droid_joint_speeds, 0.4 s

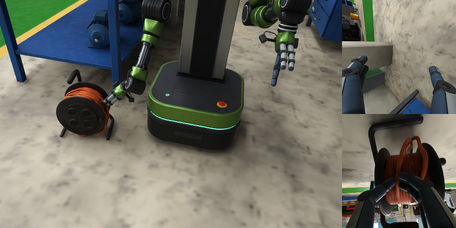R joints 15 -5 41 -51 -78 25, 208 -435 193, 10 -71 -70, 99 15 -1, 4, tips 0 -15 146, 12 7 148, -12 6 146. L joints 15 -18 140 3 -112 -14, 428 280 604, 77 0 -64, -64 0 -77, 126, tips 0 75 145, 12 -74 147, -12 -74 147. Torso joints 280. Camera 1296 75 1042, -78 -13 -61, -21 98 7

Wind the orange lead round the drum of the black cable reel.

[-0.02, 0.00, 0.00, 0.01, -0.01, 0.02, 1.00, 0.000, -0.005, 0.003, 0.000, 0.005, 0.003, 0.000, 0.006, 0.003, 0.00, 0.00, 0.00, 0.00, 0.00, 0.00, 0.00, 0.000, 0.000, 0.000, 0.000, 0.000, 0.000, 0.000, 0.000, 0.000, 0.000]
